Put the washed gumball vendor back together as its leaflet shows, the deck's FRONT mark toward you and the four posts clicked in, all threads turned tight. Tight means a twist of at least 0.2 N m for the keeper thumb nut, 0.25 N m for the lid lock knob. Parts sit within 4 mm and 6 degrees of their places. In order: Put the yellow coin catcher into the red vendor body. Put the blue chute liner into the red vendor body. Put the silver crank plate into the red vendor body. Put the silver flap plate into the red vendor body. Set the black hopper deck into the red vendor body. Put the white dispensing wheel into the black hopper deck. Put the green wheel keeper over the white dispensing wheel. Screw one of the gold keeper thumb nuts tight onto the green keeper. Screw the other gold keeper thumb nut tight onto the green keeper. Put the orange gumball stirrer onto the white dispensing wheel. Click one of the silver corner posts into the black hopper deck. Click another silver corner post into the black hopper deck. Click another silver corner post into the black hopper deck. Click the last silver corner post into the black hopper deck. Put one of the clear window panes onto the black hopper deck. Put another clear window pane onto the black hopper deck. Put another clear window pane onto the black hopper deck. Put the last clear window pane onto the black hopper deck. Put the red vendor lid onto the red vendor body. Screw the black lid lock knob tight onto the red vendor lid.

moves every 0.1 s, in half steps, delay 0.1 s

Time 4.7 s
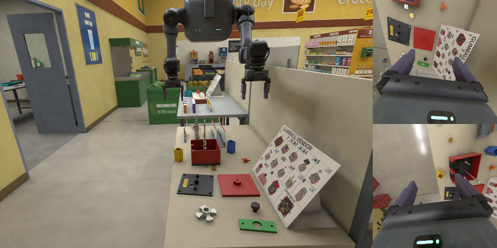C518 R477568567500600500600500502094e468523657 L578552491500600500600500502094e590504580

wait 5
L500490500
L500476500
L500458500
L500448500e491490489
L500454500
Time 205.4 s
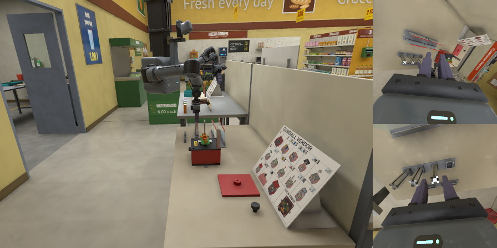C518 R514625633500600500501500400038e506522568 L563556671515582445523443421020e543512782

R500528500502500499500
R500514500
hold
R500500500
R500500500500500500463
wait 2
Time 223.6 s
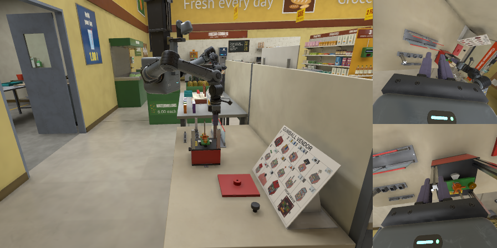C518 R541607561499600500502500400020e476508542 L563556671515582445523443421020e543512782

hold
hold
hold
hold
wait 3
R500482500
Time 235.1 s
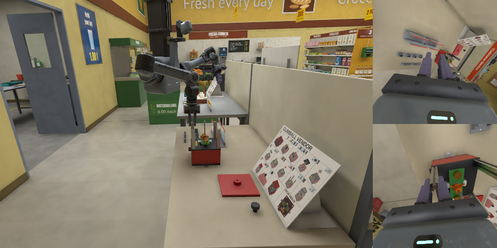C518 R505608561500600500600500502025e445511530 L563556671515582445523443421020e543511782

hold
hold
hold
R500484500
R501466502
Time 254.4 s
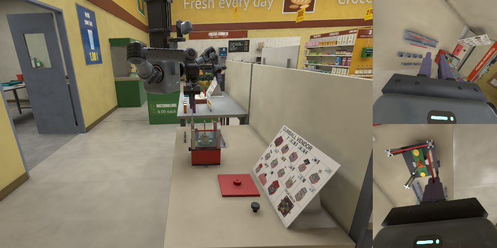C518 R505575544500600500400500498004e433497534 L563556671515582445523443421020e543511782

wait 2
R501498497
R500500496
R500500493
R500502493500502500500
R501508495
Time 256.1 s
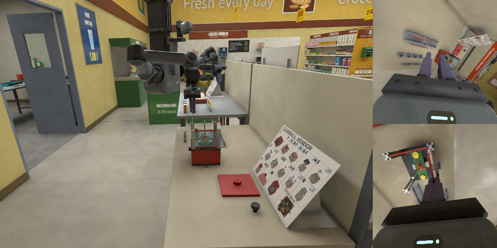C518 R505581543500600500400500499004e434499533 L563556671515582445523443421020e543511782

R500568500
R500584500
R500584500
R500574500
R500550500e507532492
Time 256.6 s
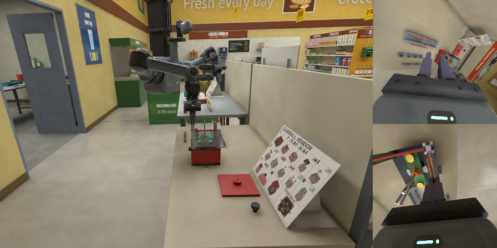C518 R505601543499600500400499499004e437506530 L563556672515582445523443421020e543511782

R500526500e498528492
R499510498e498512497
R500502500
hold
hold
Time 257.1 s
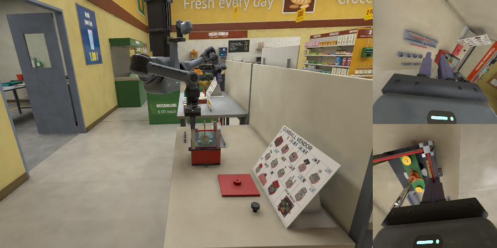C518 R505606542500600500400500499004e438511529 L563556671515582445523443421020e543511782

hold
R500502500500500500513
hold
hold
hold
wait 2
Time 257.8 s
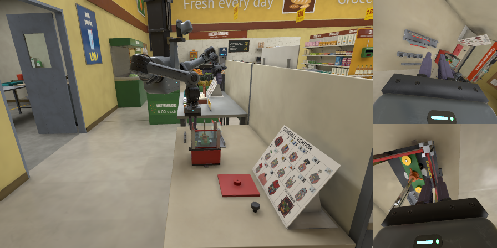C518 R505607543499600500400500499017e438512529 L563556671515582445523443421020e543511782

R500496500 L500498500
R500484500 L500486500
R501470502 L500470500
R506456515 L500446500
R515450533 L500424500
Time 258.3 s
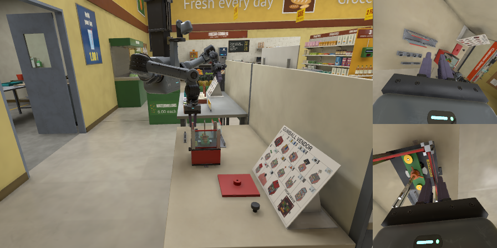C518 R505602543500600500400500499017e437511529 L563551672515582445523443421020e543510782

R524464558 L500408500
R533484580500500500510e555468515 L500404500e494454482
R538496594e569468520 L502408499e492452482
R540500597e577476525 L500416500e487450485
R541508594e581484527 L500438500e487460489
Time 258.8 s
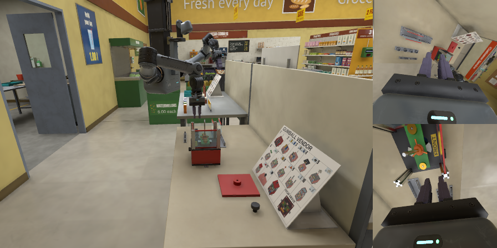C518 R513595563500600500400500499026e448503533 L563526671515582445523443421020e542500778

R539516595e585492532 L500462500
R538524594e586498536 L500484500
R538528594e587502542
R540530593e587508547
R540532593e587516551
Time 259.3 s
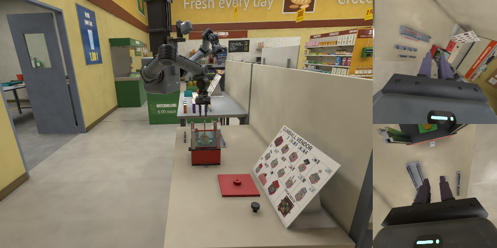C518 R524601590500600500400500499027e473501543 L562519672515582445523443421020e540494776

R539532591e581516557
R537532592e577518562
R537532592e573522566
R540530593e569524571
R540530593e564528574
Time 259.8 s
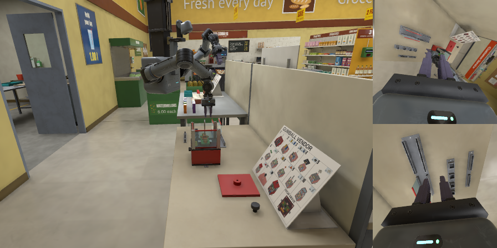C518 R535610616499600500400499499027e496506560 L563519672515582445523443421020e540494776

R537530592e557528578
R535532588e549526580
R533528580
R525520559
R517512537
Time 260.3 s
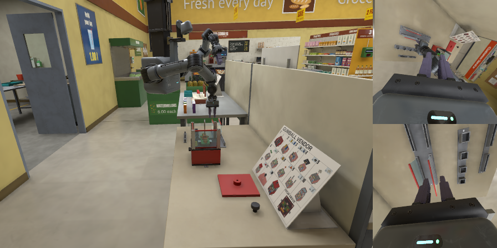C518 R545618640499600500400499498027e511513582 L563519672515582445523443421020e540494776

R507506517
hold
hold
hold
hold
hold
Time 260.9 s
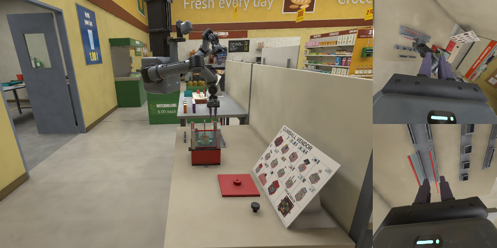C518 R546620643500600500400500499027e513515587 L563519672515582445523443421020e540494776

hold
R500514500
R500530500
R498542501
R500548500
R500542500
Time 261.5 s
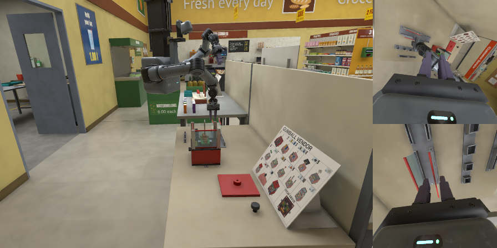C518 R546628643500600500400500499027e514521588 L563519672515582445523443421020e540494776

R500528500
R498514501
hold
hold
R500498500500500500474
hold
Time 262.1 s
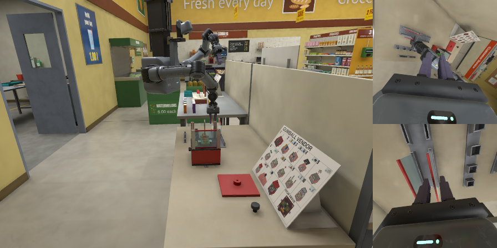C518 R546632643500600500400500499027e515524588 L563519672515582445523443421020e540494776

hold
hold
hold
hold
hold
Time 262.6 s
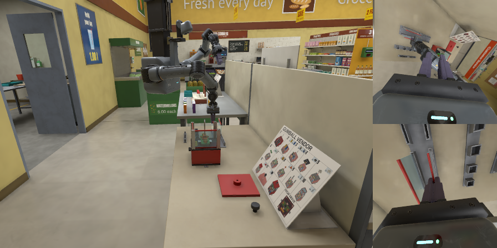C518 R546632643500600500400500499004e515524588 L563519672515582445523443421020e540494776

hold
R502486499
R502468499
R500442493e490456487
R499424482e484442480
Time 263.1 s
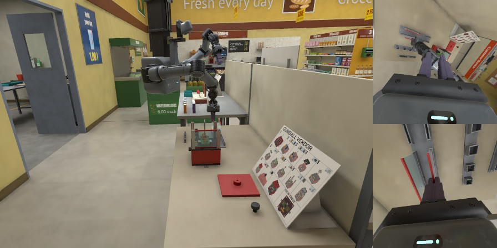C518 R546627643500600500400500498004e514522588 L563519672515582445523443421020e540494776

R498420460
R496424442
R497426430
R495430424
R494432422
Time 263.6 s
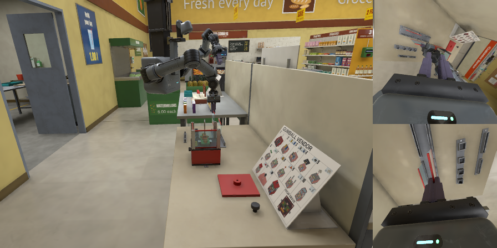C518 R545605629500600500400500499004e506507576 L563519672515582445523443421020e540494776

R496432421e448454449
R496432421e446454455
R496432421e446460459
R494432422e445464465
R493432421e442454476
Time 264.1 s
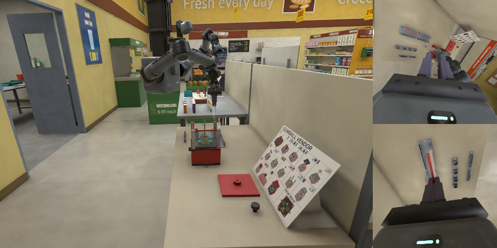C518 R544586607500600500400500498004e492495562 L563519672515582445523443421020e540494776

R495436420e443450485
R498442416e449462483
R495460411e455482478
R496478405e460494475
R495492399
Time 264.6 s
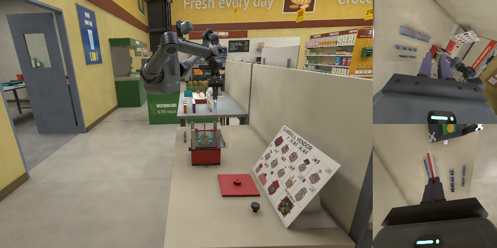C518 R543571583500600501400500498004e477485555 L563519672515582445523443421020e540494776

R494498397
R494500397
R494500397
R495508408e486506487
R495516424
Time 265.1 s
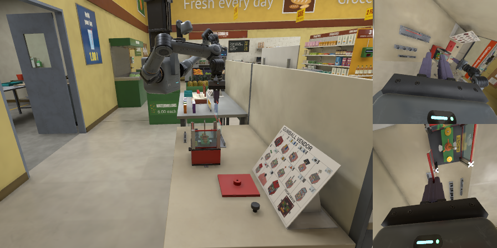C518 R541571554500600501400500499004e469487548 L563519672515582445523443421020e540494776

R498518453
R499518478
R499510491e500512493
hold
hold
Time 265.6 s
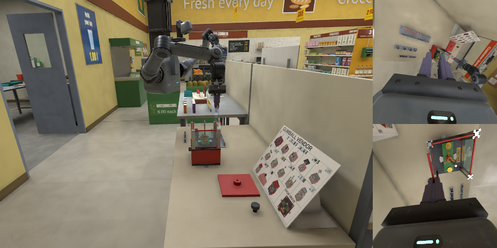C518 R540575545500600500400500499004e468490545 L563519672515582445523443421020e540494776

R501500502
hold
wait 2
R501500502
hold
hold
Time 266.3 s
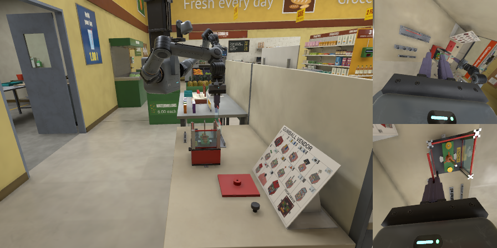C518 R541575545500600500400500499004e468490545 L563519672515582445523443421020e540494776

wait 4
R501498497
R501500495
R500500493
R501502490
R502506492
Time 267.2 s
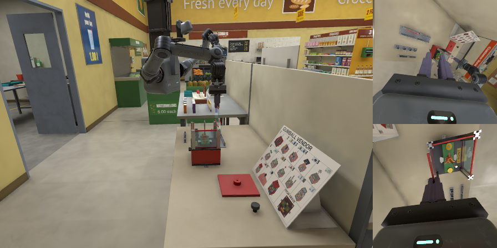C518 R541575543500600500400500499004e468491545 L563519672515582445523443421020e540494776

R501512497
R499516498
R499518498
R500514500
R500510500
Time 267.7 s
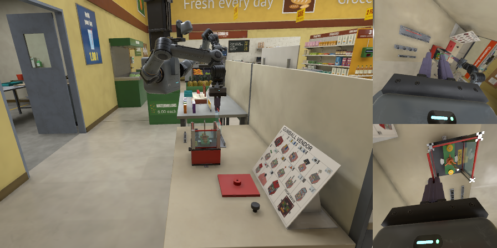C518 R541579543500600500400500499004e469493544 L563519672515582445523443421020e540494776

R500504500
hold
hold
R500518500
R500542500
